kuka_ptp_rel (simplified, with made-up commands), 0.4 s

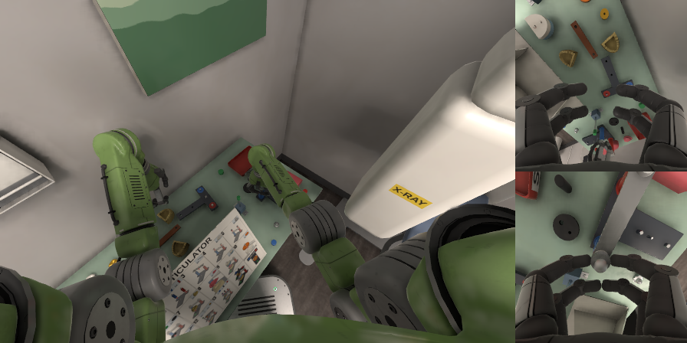R joints -16 -8 84 5 30 -97 159, 508 -71 902, 0 0 -100, -40 -92 0, 22, tips 19 -19 131, 18 19 131, -18 8 126, -18 -8 126. L joints 14 -30 96 47 120 148 -65, 451 292 1063, 0 0 -100, 99 16 0, 37, tips 18 26 130, 18 -26 131, -18 -26 130, -18 26 130. Torso joints 824. Base. Head -7 56. Camera 104 -7 1659, 56 -7 -83, -12 -99 0

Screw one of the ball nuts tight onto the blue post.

R: PTP_REL {A1 1.67, A2 -1.83, A3 -2.15, A4 5.99, A5 1.06, A6 -2.77, A7 -46.29}
R: GRIP(32.0)
R: SET_thumb({thumb_x 0.0, thumb_y -3.8, thumb_z 0.1})
R: SET_index({index_x 0.0, index_y 3.7, index_z -0.3})
R: SET_middle({middle_x 0.0, middle_y 11.7, middle_z 4.1})
R: SET_ring({ring_x 0.0, ring_y -12.7, ring_z 4.1})
L: GRIP(36.3)
